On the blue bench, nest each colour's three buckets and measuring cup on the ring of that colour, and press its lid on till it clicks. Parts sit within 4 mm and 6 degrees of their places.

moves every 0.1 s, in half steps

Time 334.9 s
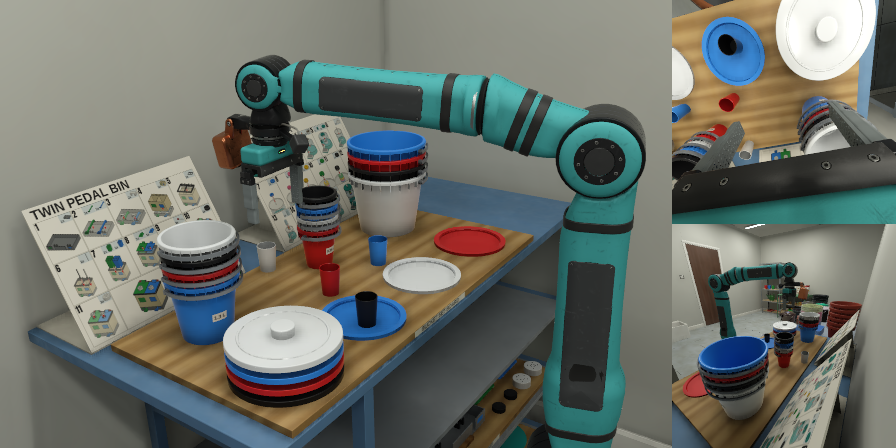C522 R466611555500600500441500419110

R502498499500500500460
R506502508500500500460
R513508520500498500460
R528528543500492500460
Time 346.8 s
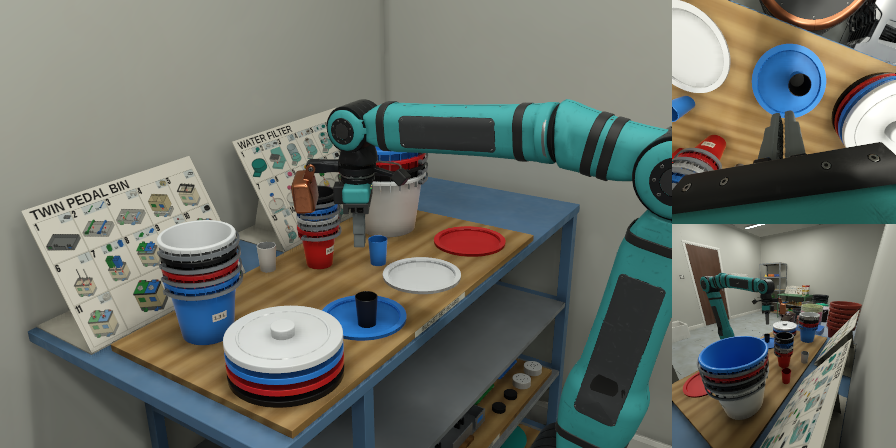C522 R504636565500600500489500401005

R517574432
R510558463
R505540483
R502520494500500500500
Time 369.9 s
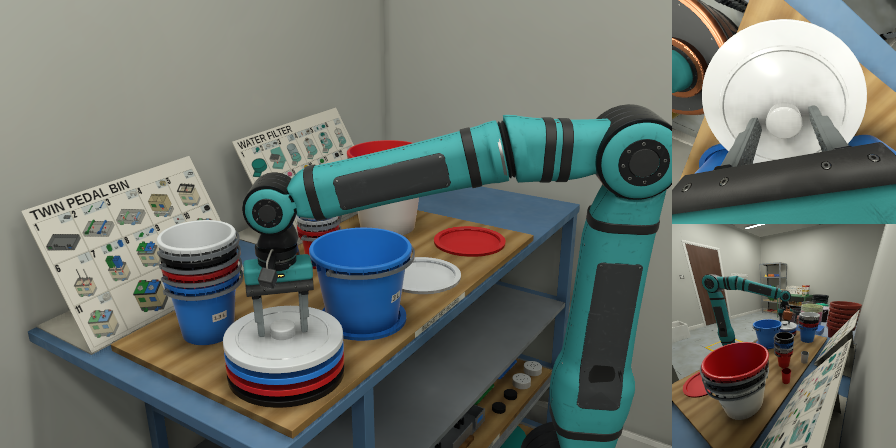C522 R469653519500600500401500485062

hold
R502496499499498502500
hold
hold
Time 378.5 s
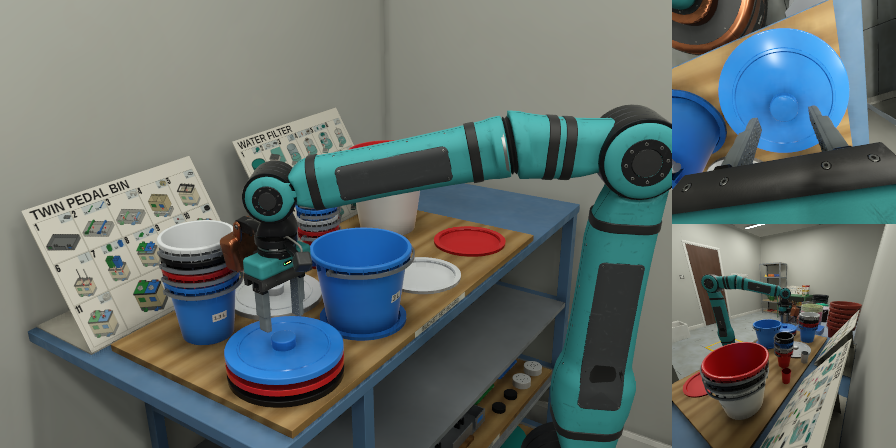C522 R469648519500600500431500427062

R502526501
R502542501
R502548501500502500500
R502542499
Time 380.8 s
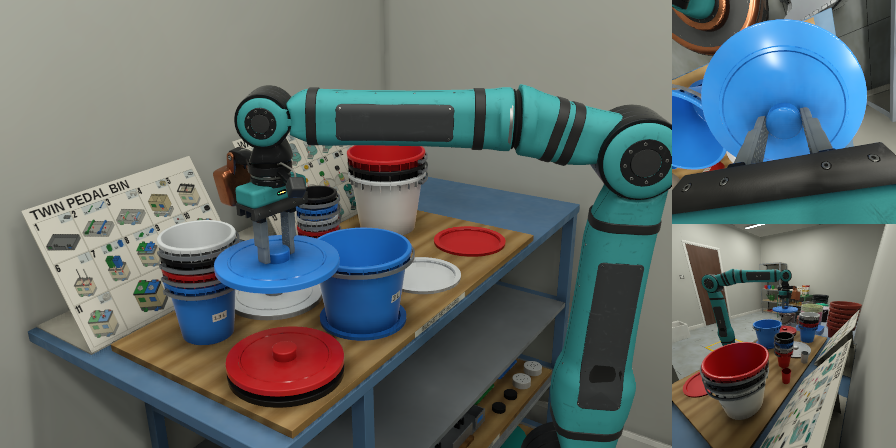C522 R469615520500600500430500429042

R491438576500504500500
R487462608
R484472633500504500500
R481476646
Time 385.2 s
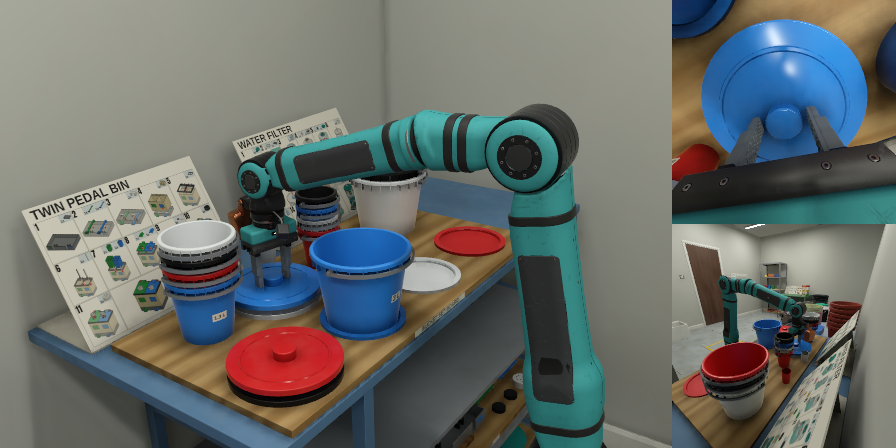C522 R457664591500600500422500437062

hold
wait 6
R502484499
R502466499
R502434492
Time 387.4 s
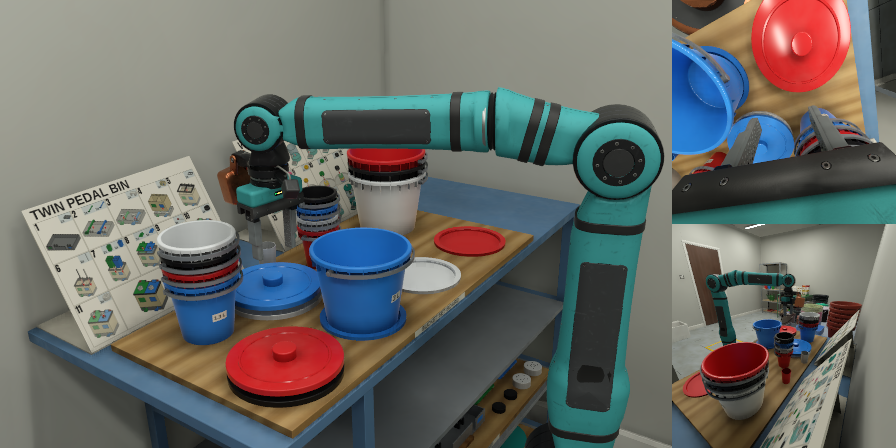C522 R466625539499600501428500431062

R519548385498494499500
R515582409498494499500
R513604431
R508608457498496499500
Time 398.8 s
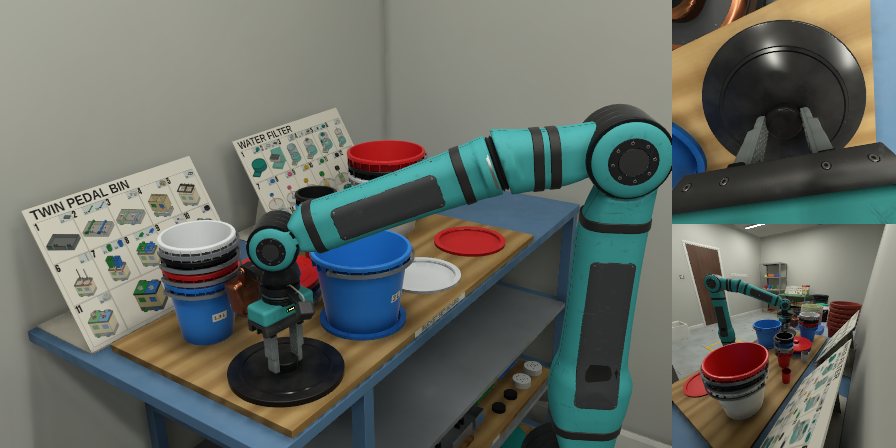C522 R469669519500600500430500428042

hold
hold
hold
R502482499
R502462499
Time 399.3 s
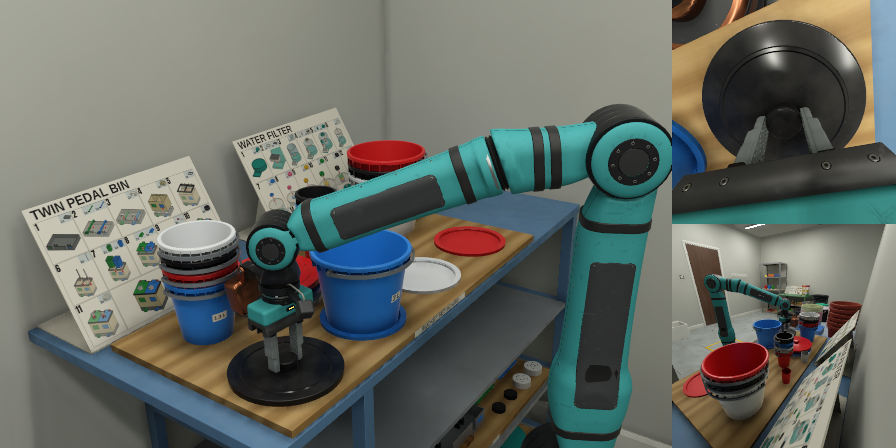C522 R469668519500600500431500428042

R502422499
R502390501
R502362501
R502348501
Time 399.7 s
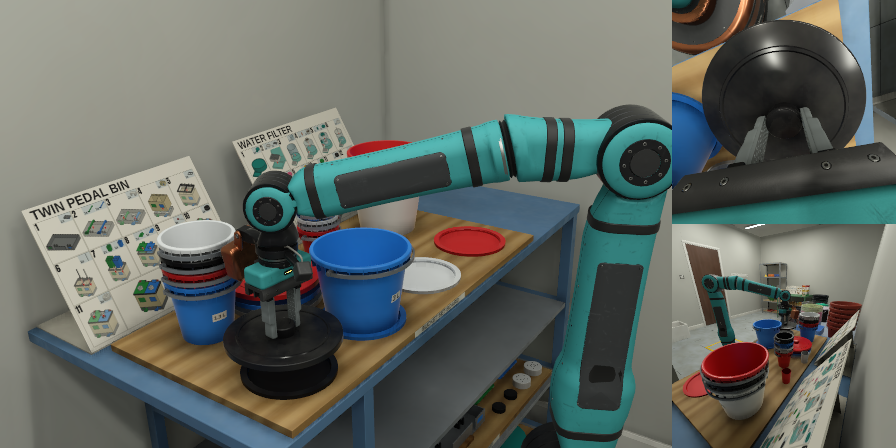C522 R469652519500600500431500428042

R502342501
R501342502
R499346512
R496354528
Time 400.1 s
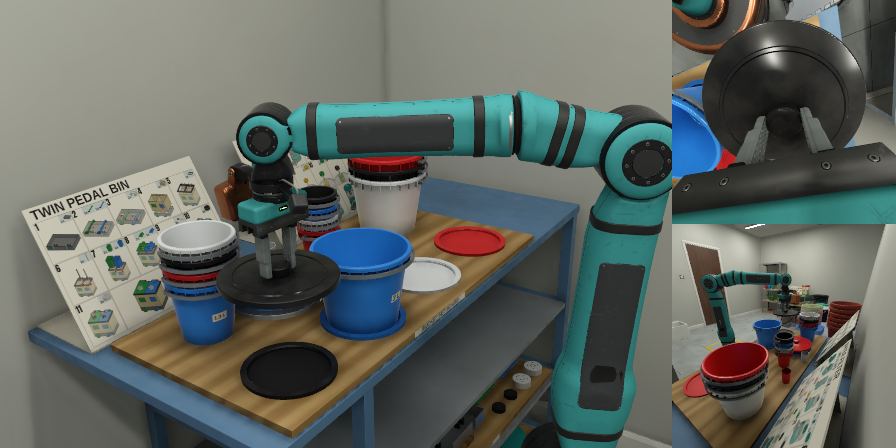C522 R469621520500600500431500427042

R493378556
R489404586
R485428616
R481444636
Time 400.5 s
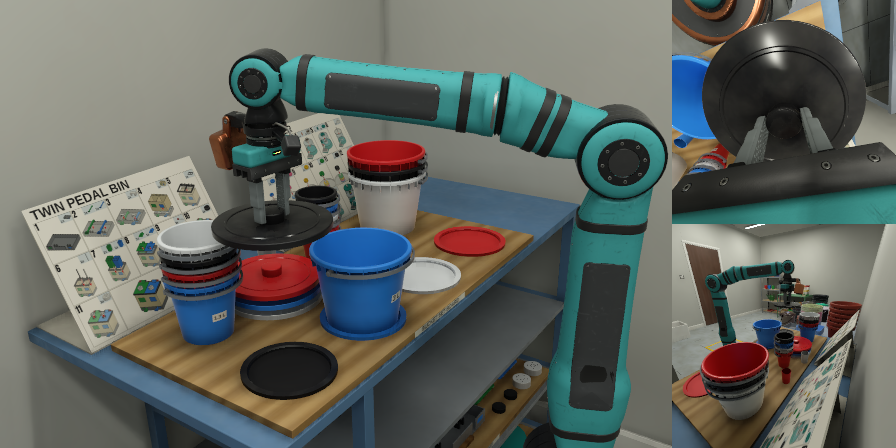C522 R466604535500600499431499427042

R480452648
R481454652
R481454652
R479454652
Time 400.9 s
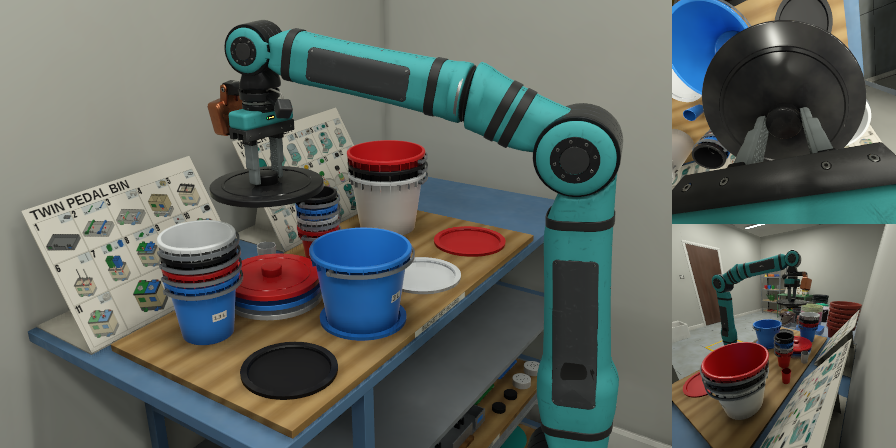C522 R462596561500600499431499427042

R481460646
R481468638
R485496614
R490528589
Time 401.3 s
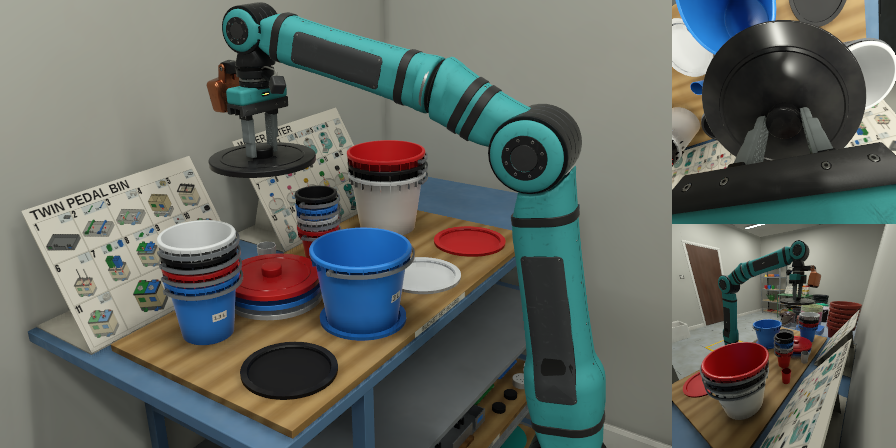C522 R458592584500600499431500427042

R495574557
R497610534
R498636514
R500648506
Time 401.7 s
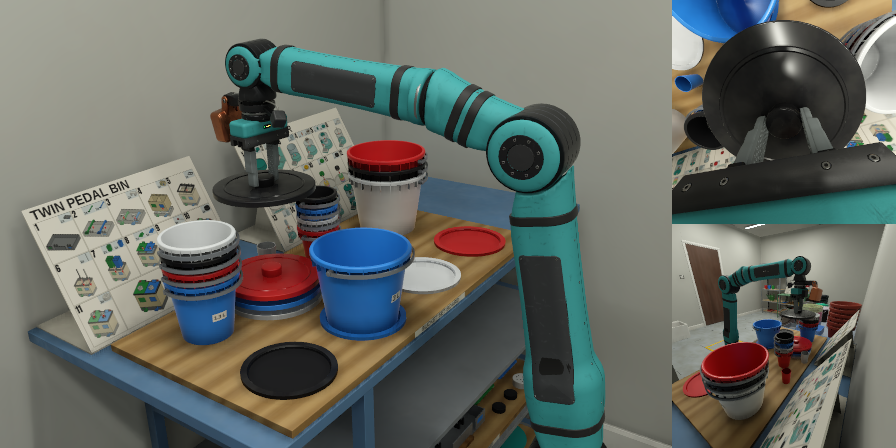C522 R457612590501600500431500428042

R502652501
R502650499
R502634499
R502612499
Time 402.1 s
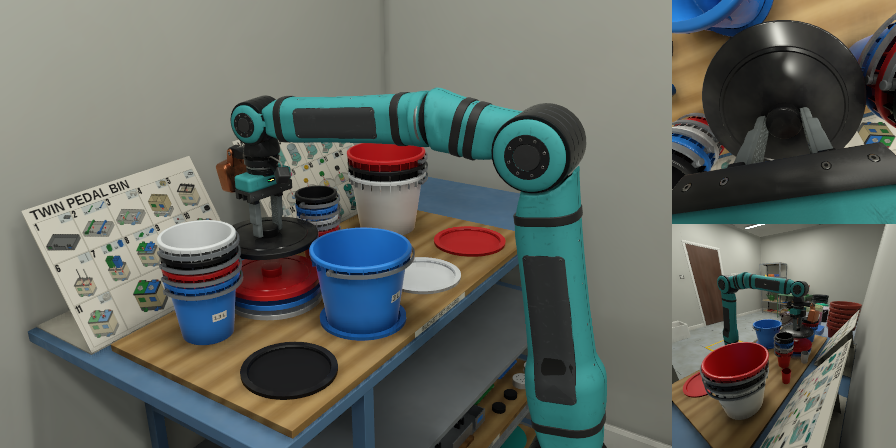C522 R457638591501600500431500428042

R502580499
R502550499
R502524499
hold
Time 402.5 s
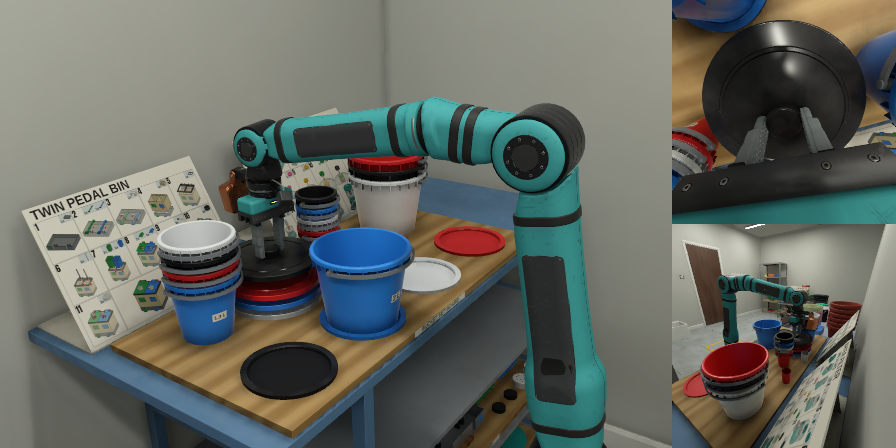C522 R457647590500600500431500428042

hold
hold
R502504499
R502512499
R502520499
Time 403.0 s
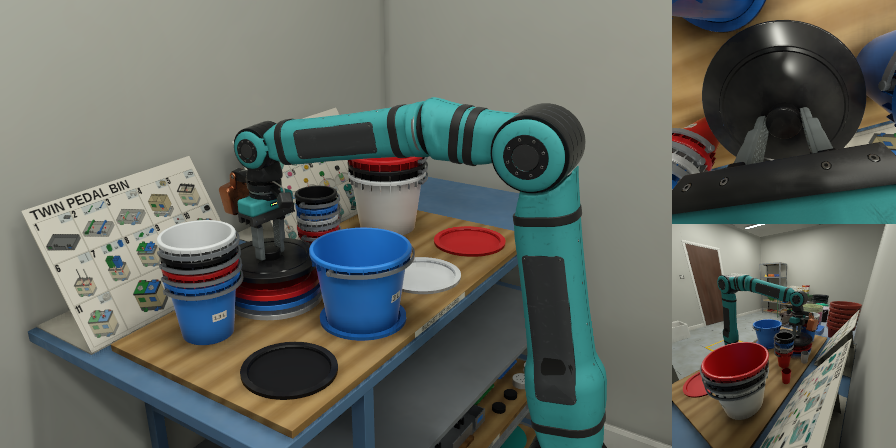C522 R457649590500600500431500428042

R502520499
R502516499
R502510499
hold
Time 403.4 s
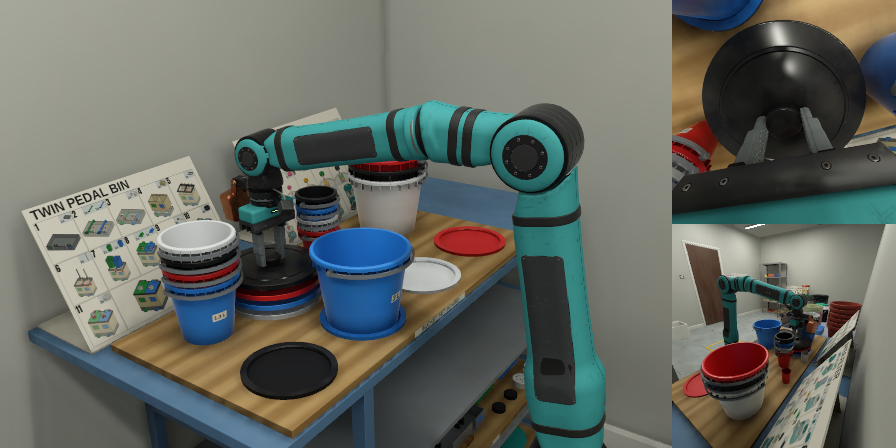C522 R457652590500600500431500428042

hold
hold
R500500500500500500520
hold
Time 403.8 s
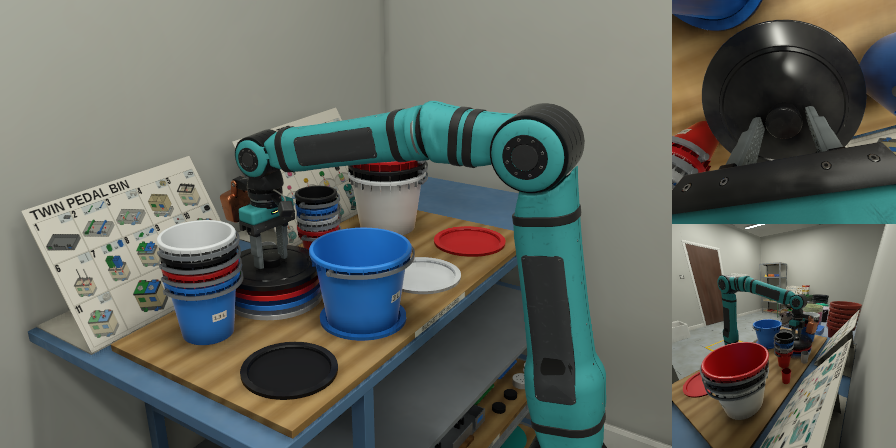C522 R457653590500600500431500428062

hold
hold
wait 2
R502484499
R502466499
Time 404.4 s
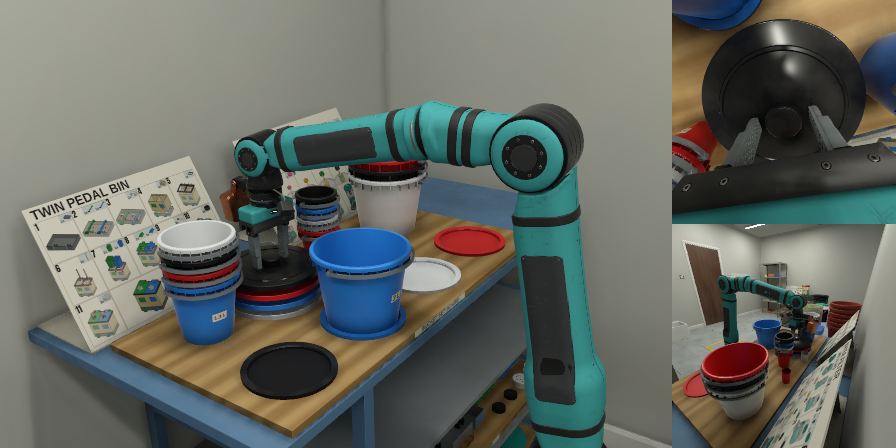C522 R457652590500600500431500428062

R507436506
R510412517500502500500
R524398540502506501500
R538398564502512499468
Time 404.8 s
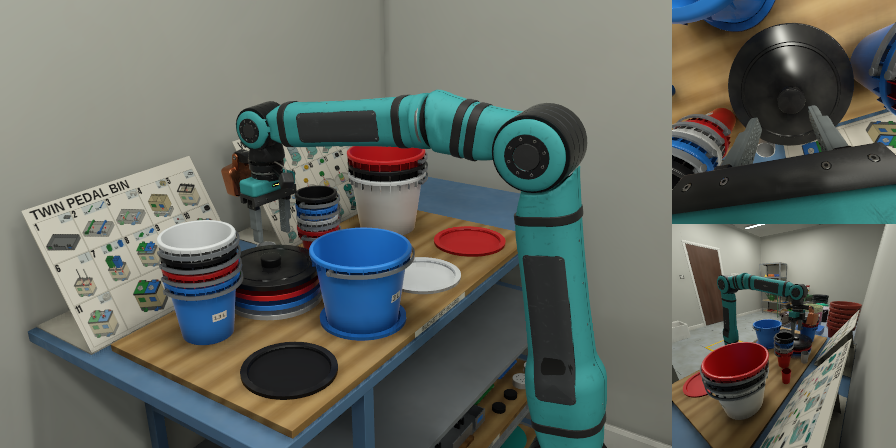C522 R459637595500600500430500429062

R552408589503516497500
R560422608504520495500
R563438617504520495500
R567448620504522495500
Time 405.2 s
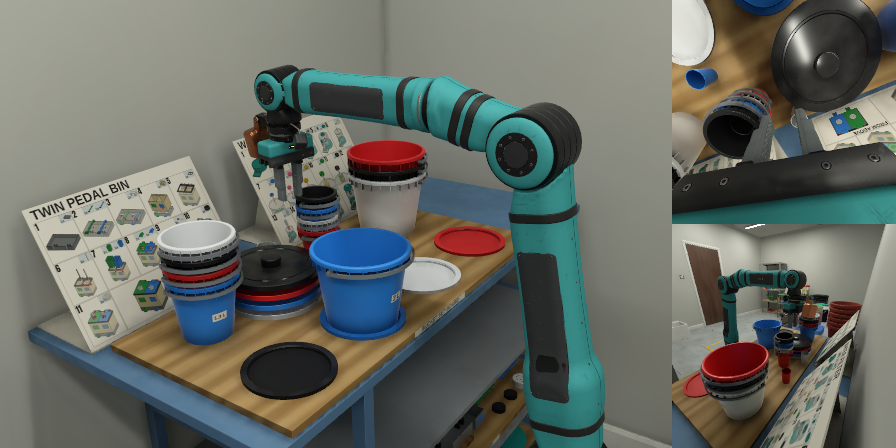C522 R469623614502600502422503438030

R570456623504522495500
R571462625504522495500
R571466627504522495500
R571470627504522493500
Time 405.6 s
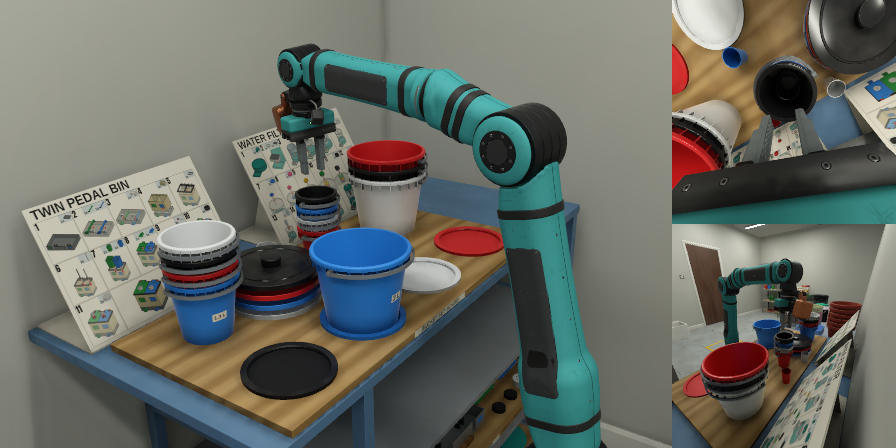C522 R479617633505600503415505448030

R571472627504522493500
R571476627504522493500
R571478625504520495500
R570482623504518495500
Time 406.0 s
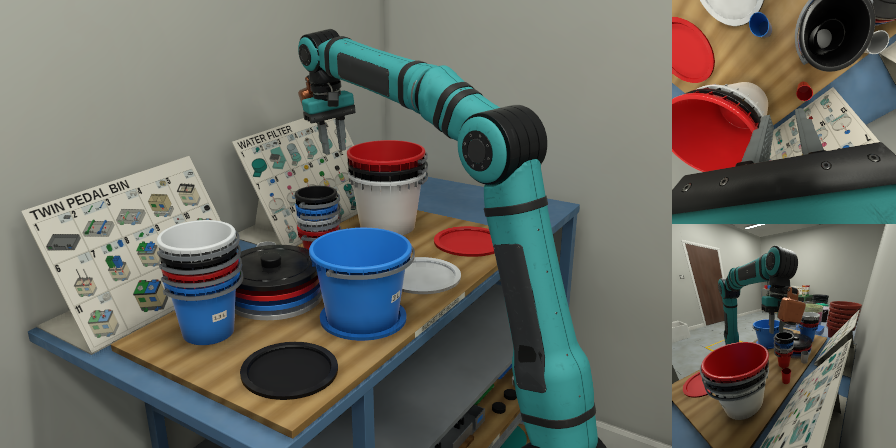C522 R493612659509600503408509461030

R562490608504514495500
R548498588503510497500
R532506558
R520510532
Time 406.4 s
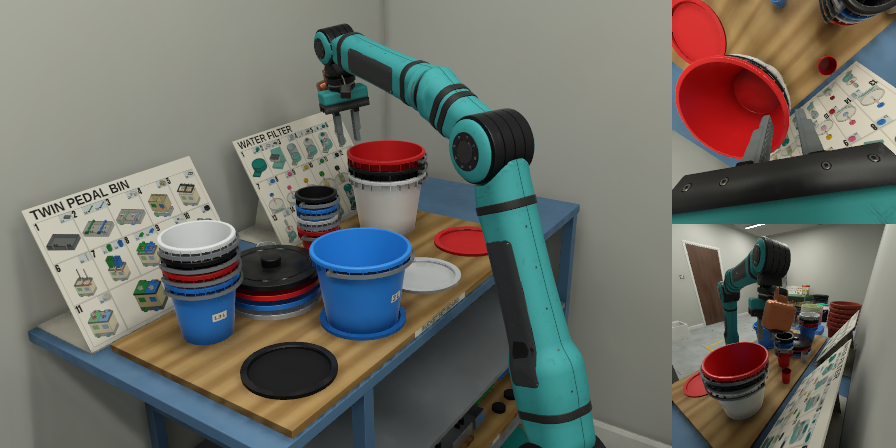C522 R501612674510599504406511466030

R510510515
hold
R502498499
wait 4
R499496496
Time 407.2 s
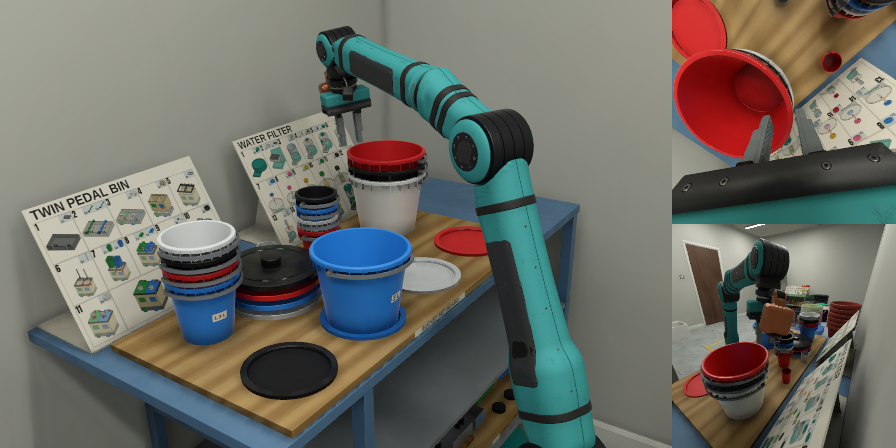C522 R502614675511599504407511466030

R497496495
hold
hold
hold
R501514496
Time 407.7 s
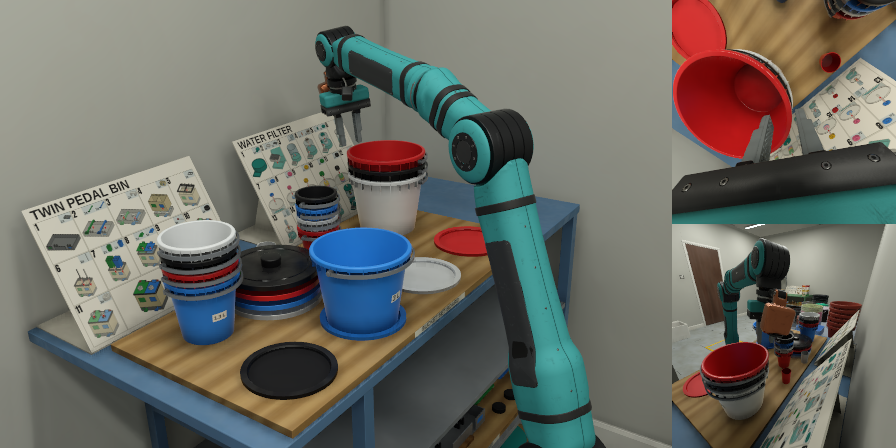C522 R501613675511599504407511466030

R502532494
R502552494
R501558496
R501550496
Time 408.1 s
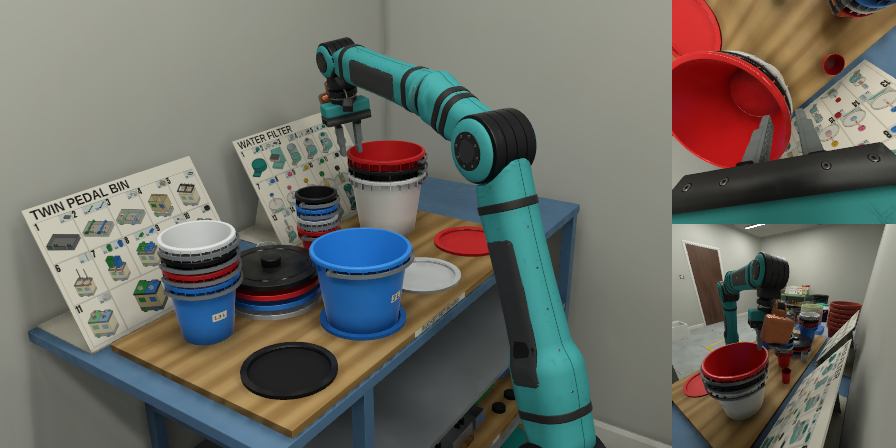C522 R502621675511599504407511466030

R501536496
R501516496
R501506496500500500478
R501498498500498500500
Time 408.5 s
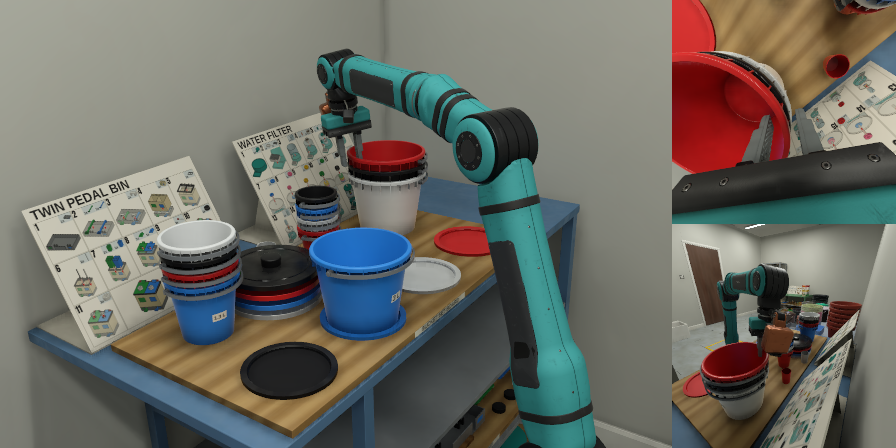C522 R502626675511599504407511466024

hold
hold
hold
R501496498500498500496
R501496498500498500504
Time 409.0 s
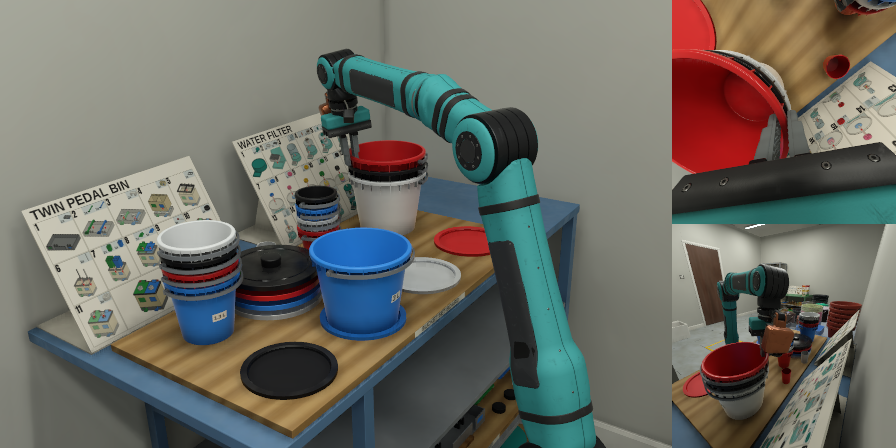C522 R502626675511599504407511465011

hold
hold
R501480496
R501460496
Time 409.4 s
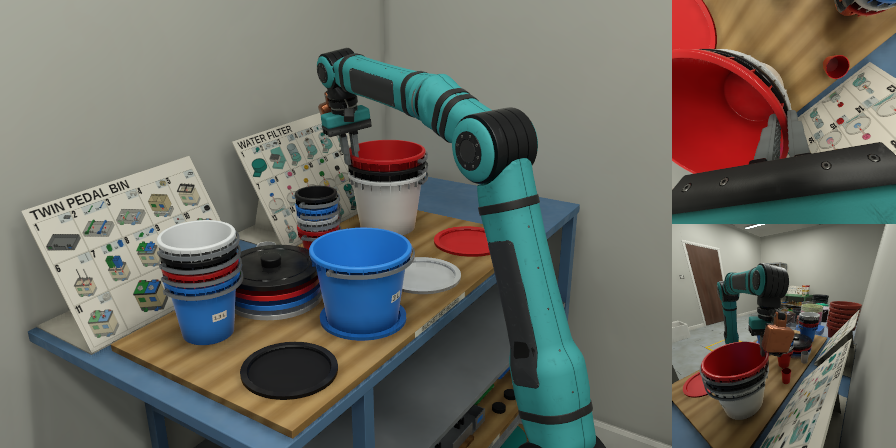C522 R502625675510599504407511464011

R501422496
R501392498502502499500
R499366502502506499500
R501358504502514499500
